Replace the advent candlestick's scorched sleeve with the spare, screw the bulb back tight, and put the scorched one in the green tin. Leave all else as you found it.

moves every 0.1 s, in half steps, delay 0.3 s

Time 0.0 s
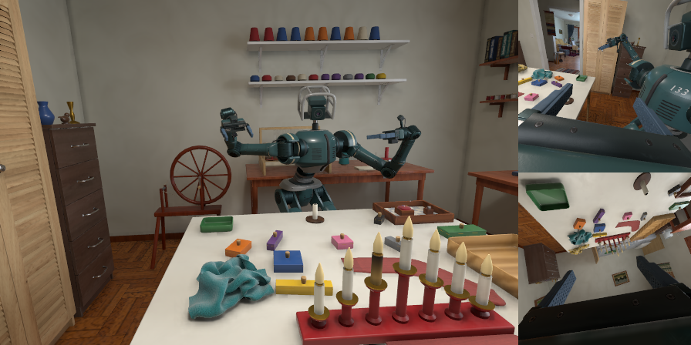C512 R477522562533550420594492533110e462546661 L646527599401506487487510599110e697583653

hold
R500496500 L500496500
R500484500e500484500 L500484500e500484500
R500470500e500468500 L500470500e500468500
R500458500e500458500 L500456500e500458500
R500448500e499452496 L500450500e501452496
R500448500e499452496 L500448500e501452496
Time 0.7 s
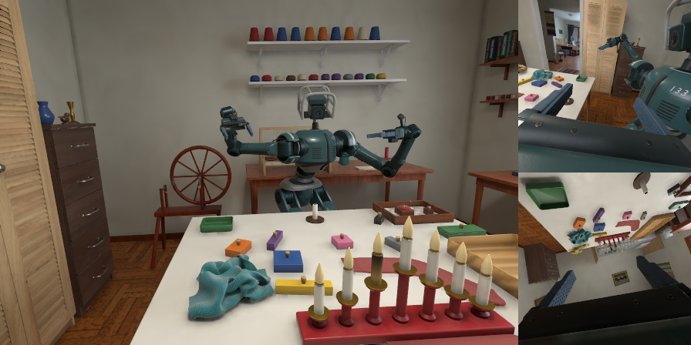C512 R477518562533550420594492533110e462542660 L646523599401506487487510599110e697579652

R500458500e500458500 L500456500e500458500
R500460500e500460500 L500460500e501458502
R500458500e500458500 L500458500e501458502
R500456500e500456500 L500458500e500458500
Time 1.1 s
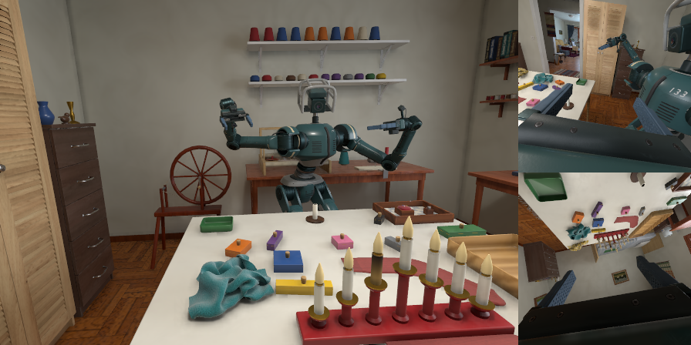C512 R477507562533550420594492533110e462532660 L646512599401506487487510599110e697569652

R500458500e500458500 L500460500e500460500
R500460500e500460500 L500460500e500460500
R500466500e501464502 L500464500e499464502
R500478500e502472506 L500476500e498472507
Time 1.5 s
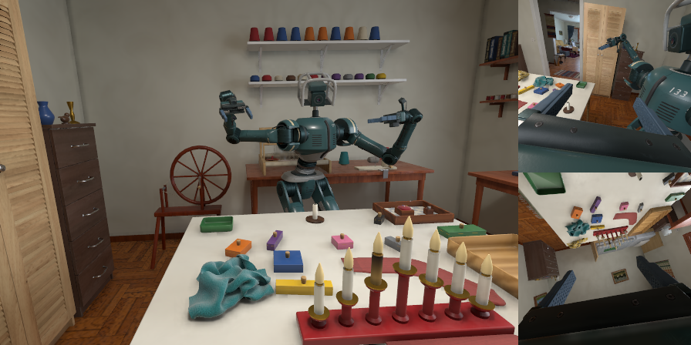C512 R477498562533550420594492533110e462523660 L646503599401506487487510599110e697560652

hold
R500498500
hold
hold
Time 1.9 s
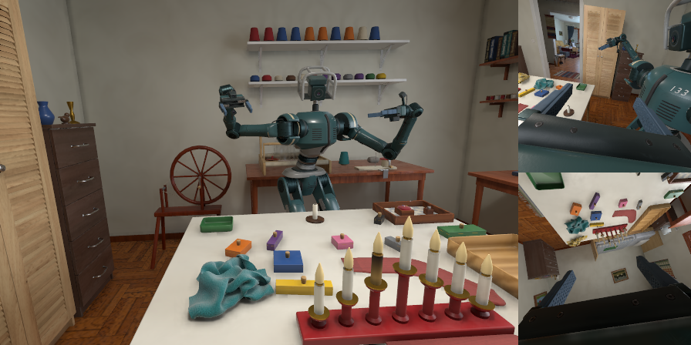C512 R477493562533550420594492533110e462517661 L646498599401506487487511599110e697554653

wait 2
B500498499
B500496498
B500493497
B500489496
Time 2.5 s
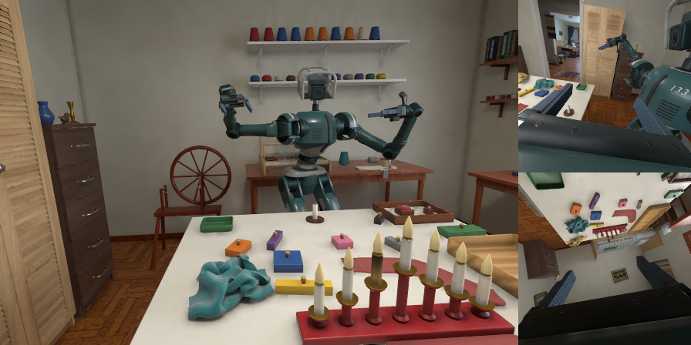C512 R477493562533550420594492533110e462517661 L646498599401506487487510599110e697554653

B500486495
B499484493
B499481492
B499478491
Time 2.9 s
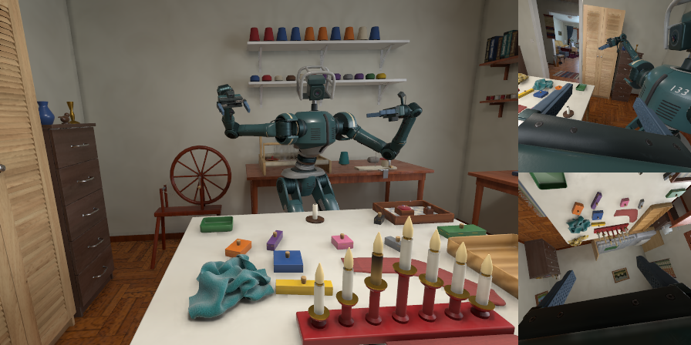C512 R471493561532550419594492532110e458517660 L641498596401506488489510599110e692554649

B500476490
B500474489
B499472489
B499470488
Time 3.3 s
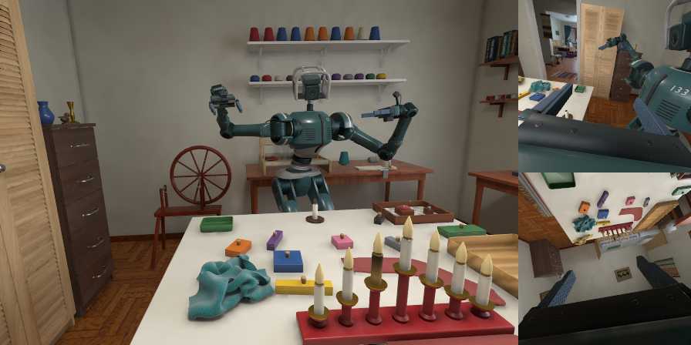C512 R462493561530550419595492530110e449517660 L632498592401506490491510599110e683554643

B499468487
B499466486
B499464485
B499463485
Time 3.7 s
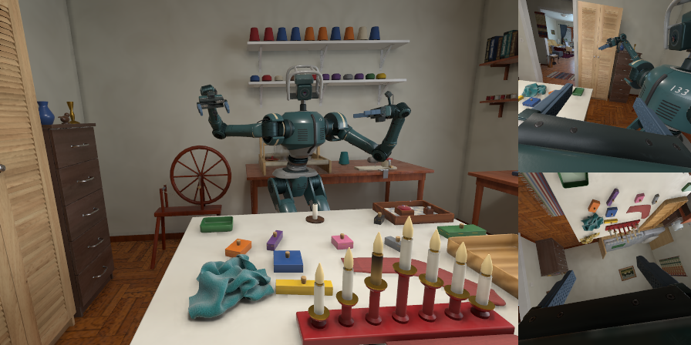C512 R446493560527550418596492527110e436517659 L617498585400506494494510599110e670554634

B499462484
B498462484
B498461484
B499460484
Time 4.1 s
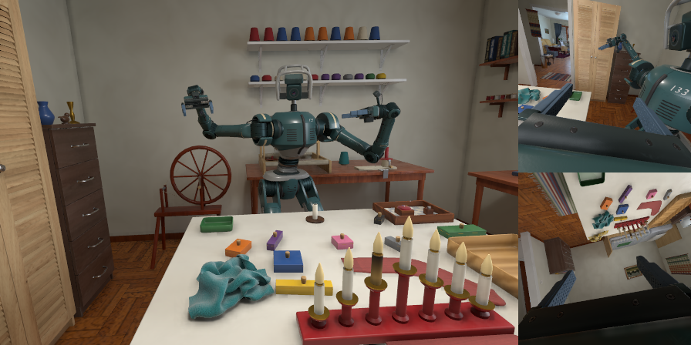C512 R427493560523550417597492522110e421517660 L599498577400506498499510599110e654554623

B499461484
B499461484
B499461484
B499461484
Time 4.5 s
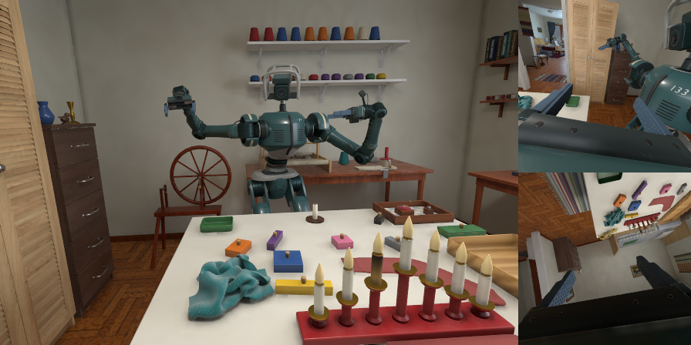C512 R405493561519550416598492517110e405517661 L578498569400506503504510599110e635554613

B498462484
B498463485
B499464485
B499465486
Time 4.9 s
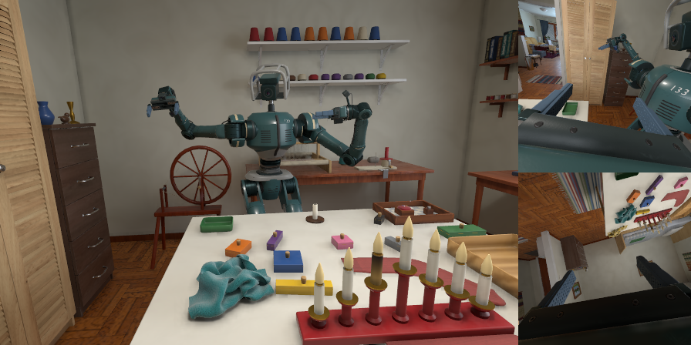C512 R385493562515550415599492513110e389517663 L557498563401506508509510599110e617554604

B499467486
B499469487
B499471488
B499473489
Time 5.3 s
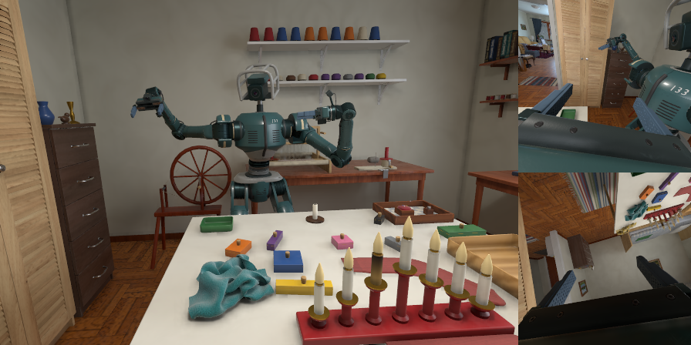C512 R366493565511550414599492508110e375517665 L538498558401506512513510599110e599554596

B500475490
B500477491
B499480492
B499483493
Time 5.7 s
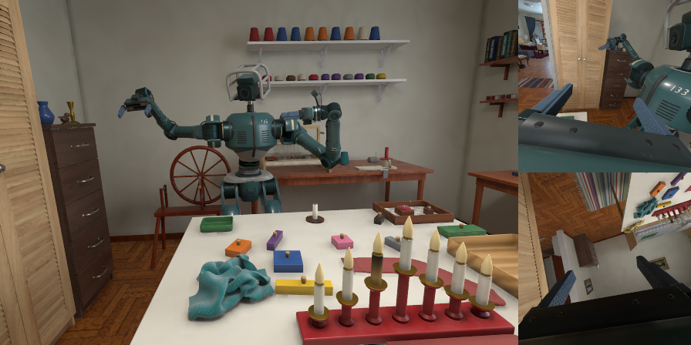C512 R350493568508550414600492505110e363517667 L523498555401506516517510598110e586554591

B500486494
B500488495
B500491496
B500494497
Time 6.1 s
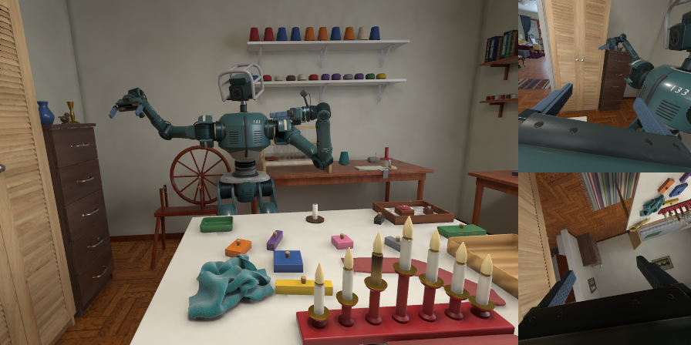C512 R340493570506550414600492502110e356517669 L512498553402506518519510598110e577554588

hold
L502500499
B500499502
B500497503
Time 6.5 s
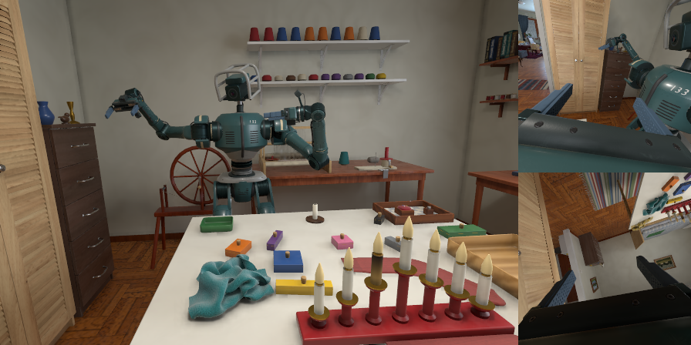C512 R336493571505550414600492501110e354517670 L508498552402506519520510597110e574554586

B500496504
B500495504
B499494505
B499493507
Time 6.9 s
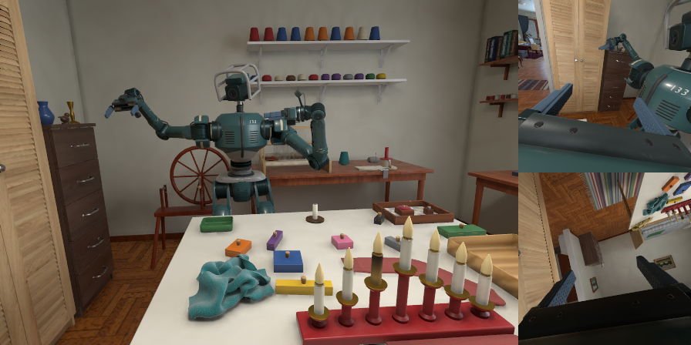C512 R336493570505550414600492502110e353517669 L508498552402506519519510598110e573554587

B500492508
B500491509
B500490510
B499488511
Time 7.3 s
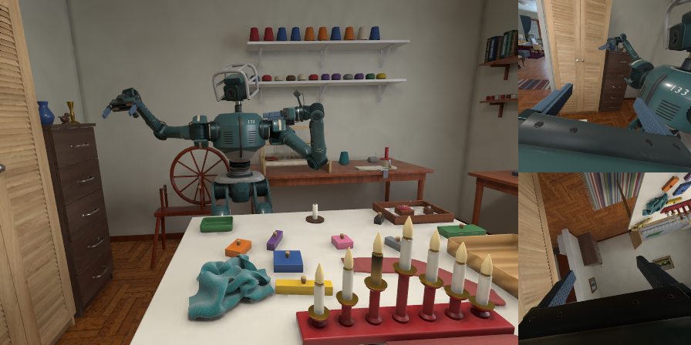C512 R335493568507550414600492504110e349517666 L507498553402506517517510598110e571554589

B499487512
B500486513
B500486514
B500484515
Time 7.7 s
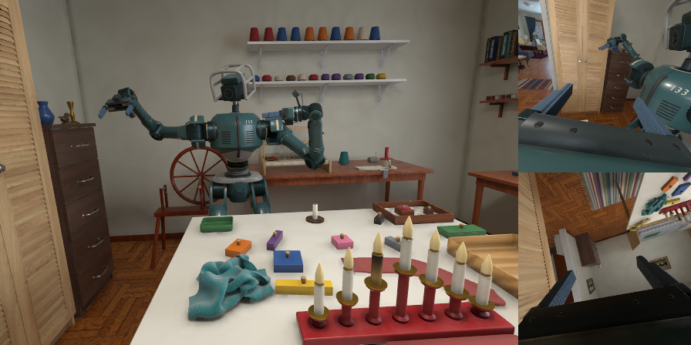C512 R332493562510550414599492507110e344517662 L505498553401506513514510598110e568554592

B499483516
B499482517
B499481518
B500480519
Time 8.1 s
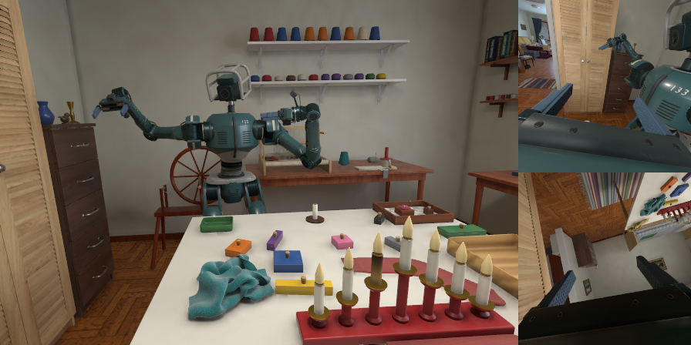C512 R330493556513550414599492511110e336517655 L502498554401506509510510599110e564554595

B500479520
B500478521
B499477522
B499476523
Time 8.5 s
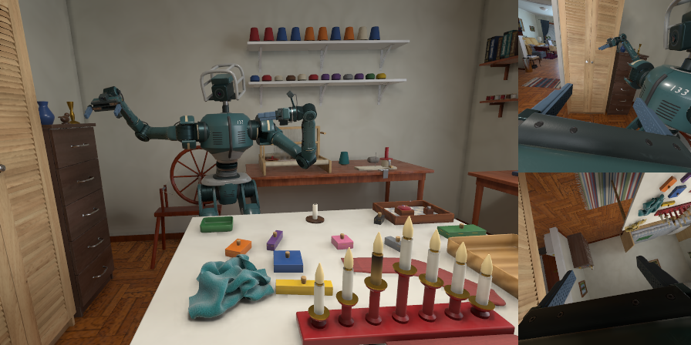C512 R326493548518550415598492517110e327517646 L499498555400506504505510599110e558554600

B500475524
B500474525
B499473526
B499473526
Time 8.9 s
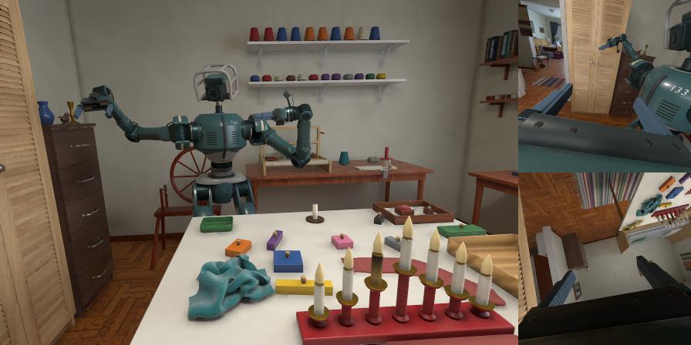C512 R323493537524550417597492523110e317517635 L495498556400506497498511599110e551554604

B500472527
B500471528
B499470528
B499469529
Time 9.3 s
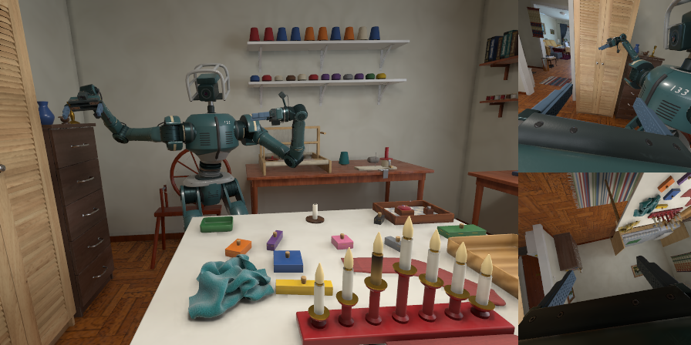C512 R320493522531550419594492532110e307517621 L490498556401506488489511599110e542554609

B500468530
B500467531
B500467532
B499466533
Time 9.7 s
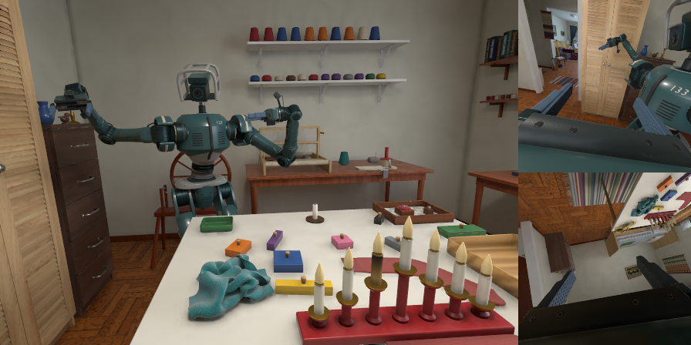C512 R318493509537550422592492539110e296517605 L485498557402506481481511598110e531554614

B499466533
B500465533
B500464534
B500463535
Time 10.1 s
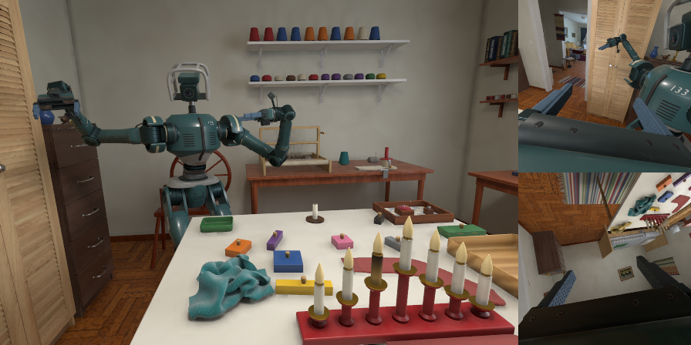C512 R318493493545550426588492548110e286517586 L479498556404506471472510595110e519554618

B499463536
B499463536
B500462536
B500461537
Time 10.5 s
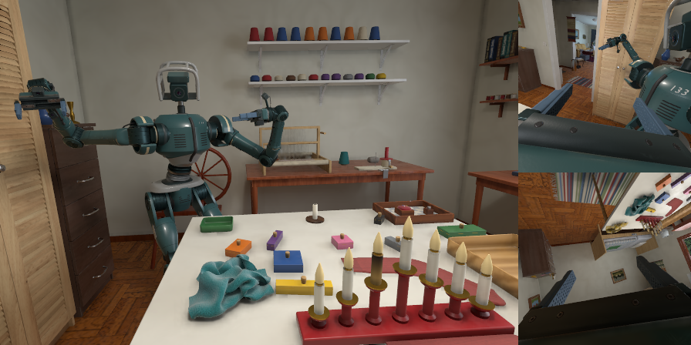C512 R319493473553550432581492558110e278517564 L472498555409506460461510591110e506554621

B500461537
B500461538
B500461538
B499460538
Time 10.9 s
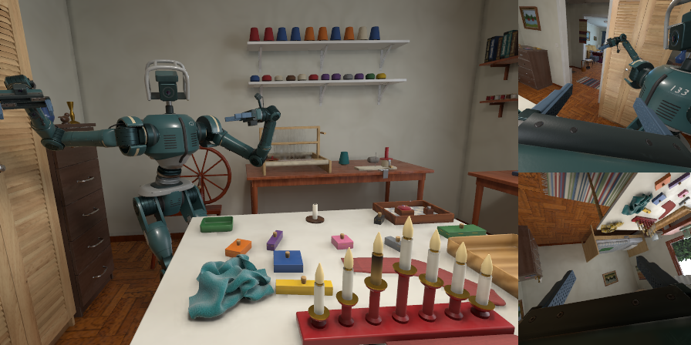C512 R322493457560550437575492565110e272517541 L466498553413506451452510587110e492554622

B499459538
B500459539
B500459539
B500460539
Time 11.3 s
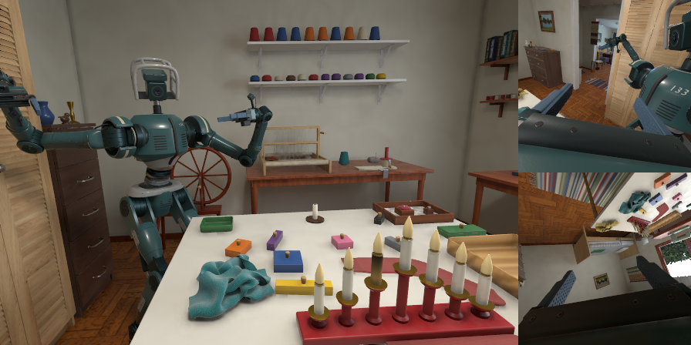C512 R328493439566550444567492574110e268517516 L459498551419506442442510581110e477554622

B500459540
B500459539
B499458540
B499458540
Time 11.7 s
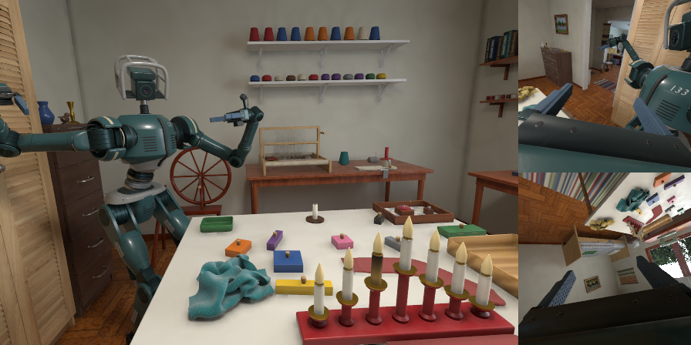C512 R336493420573550453558492581110e267517490 L453498547427506432433510574110e462554620

B500458540
B500458539
B500458540
B500459540
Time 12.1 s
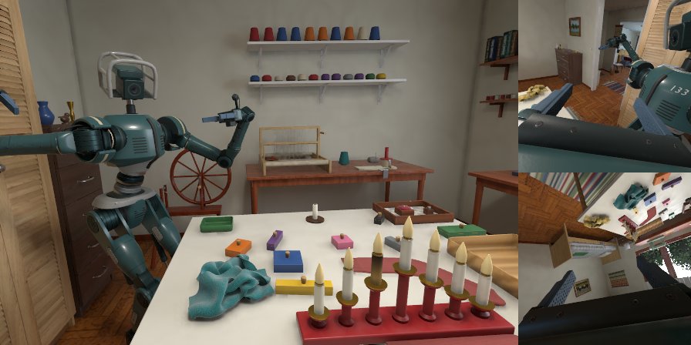C512 R347493401578550463547492588110e269517463 L446498542436506423424511564110e447554617

B500459540
B499459539
B499459539
B500458539
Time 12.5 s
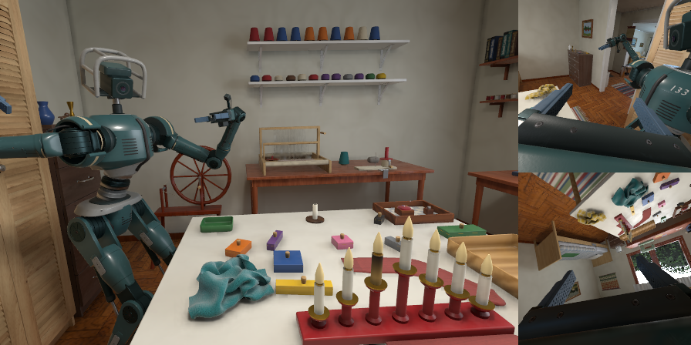C512 R360493385582550473535492593110e275517437 L441498537446506416417510554110e433554611

B500459539
B500459539
B500460539
B500460539
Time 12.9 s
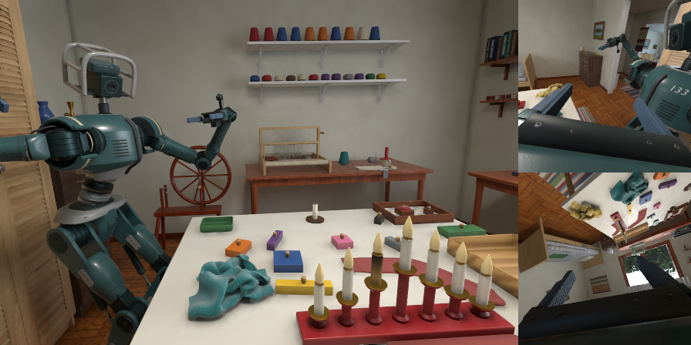C512 R372493372585550482526492596110e283517412 L436498532455506411411511545110e419554604

B500460539
B499460537
B499461537
B500461537
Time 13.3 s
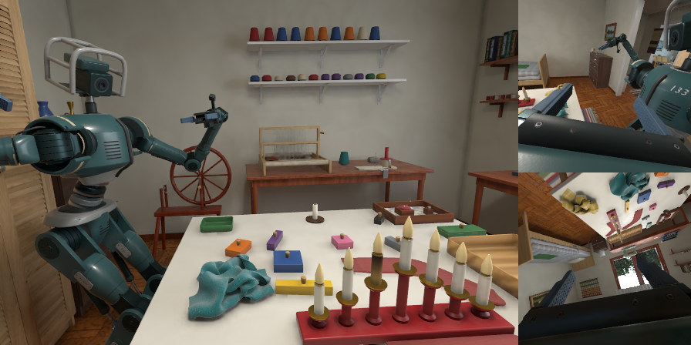C512 R387493360586550492514492599110e294517389 L433498526466506406407510534110e407554596

B500462537
B500462536
B499463536
B499463536
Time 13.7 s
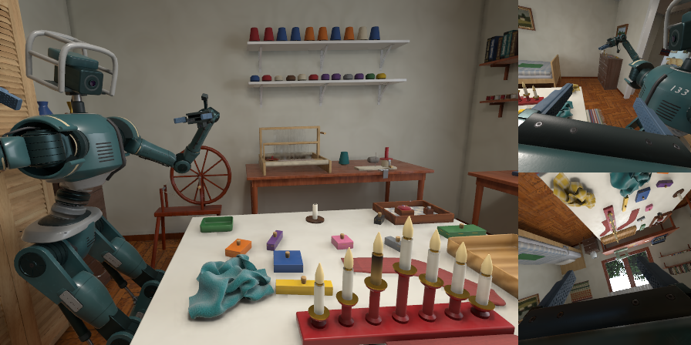C512 R403493349587550502503492600110e307517368 L429498520477506403403510524110e396554586

B500463535
B500464534
B500465533
B499466532
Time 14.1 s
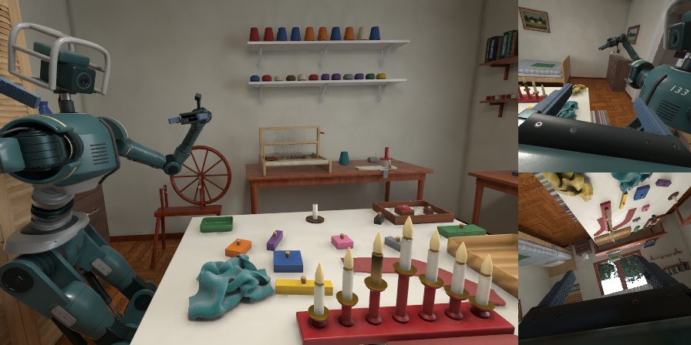C512 R419493341586550511492492599110e322517350 L427498514488506401401510513110e387554576

B499466533
B499466532
B500467531
B500468531
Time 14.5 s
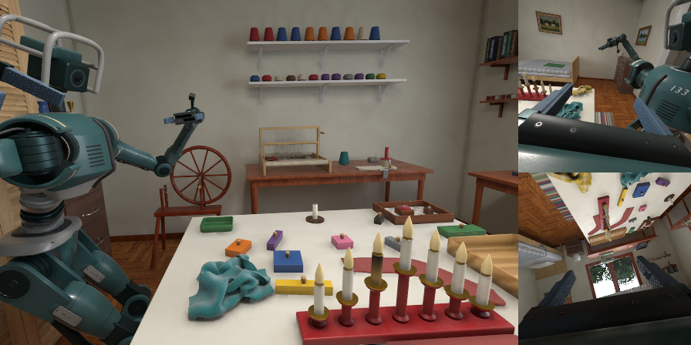C512 R435493336584550520482492598110e337517334 L425498508498506400401510503110e379554566

B500469530
B499470529
B499470528
B500471527
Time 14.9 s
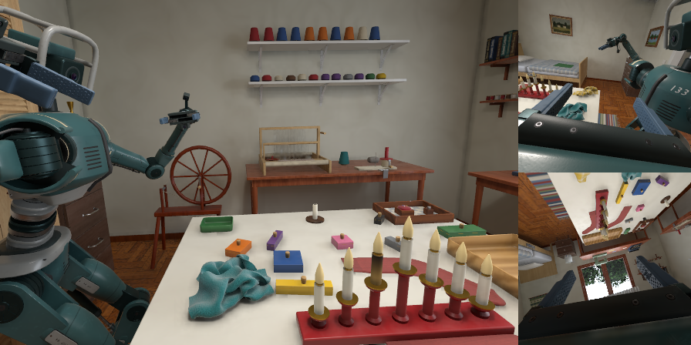C512 R451493332582550528473492596110e353517321 L424498502507506400401510493110e373554555

B500472527
B500473526
B499474525
B499475524
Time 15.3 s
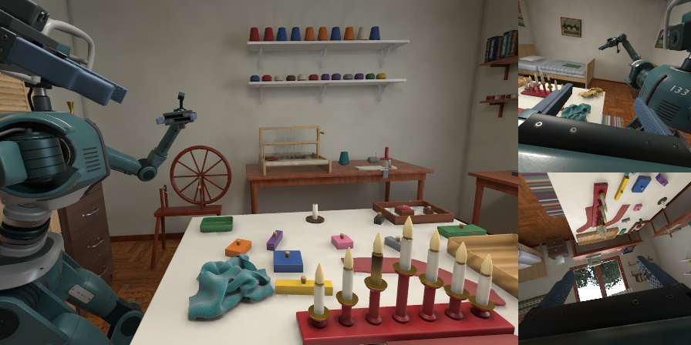C512 R465493329579550534465492593110e368517311 L424498497516506401402510485110e369554546

B499476523
B500477522
B500478521
B500479520
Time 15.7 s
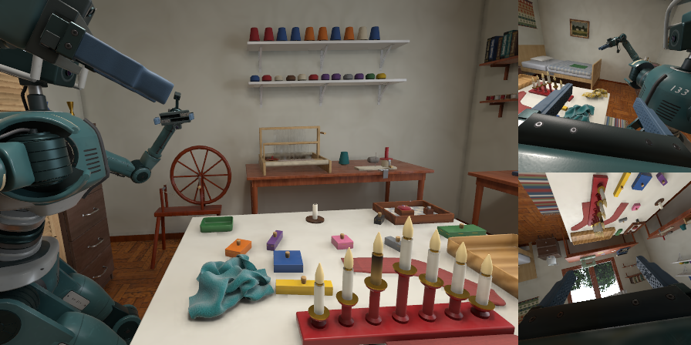C512 R479493328576550541457492590110e382517303 L424498492524506403403510477110e365554537

B499479520
B499480519
B499482518
B500483516
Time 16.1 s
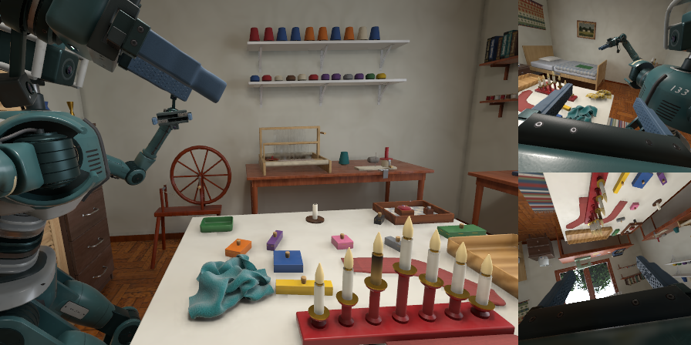C512 R488493328574550545452492587110e394517297 L424498489529506405405510472110e363554530

B500484515
B500485514
B499486514
B499487513
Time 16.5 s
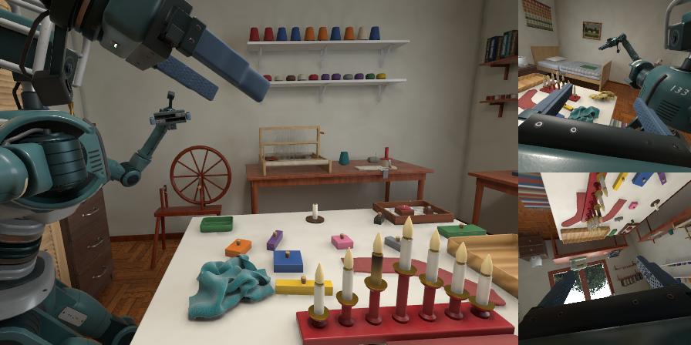C512 R497493328571550549448492585110e405517292 L425498485534506406406510467110e361554523

B499488512
B500489510
B500490509
B500491508
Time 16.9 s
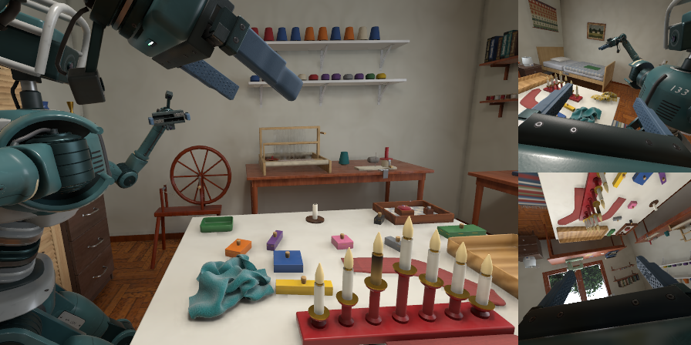C512 R504493329569550552444492582110e412517289 L425498483538506408408510463110e360554518

B500493507
B500494506
B500495505
B500496504
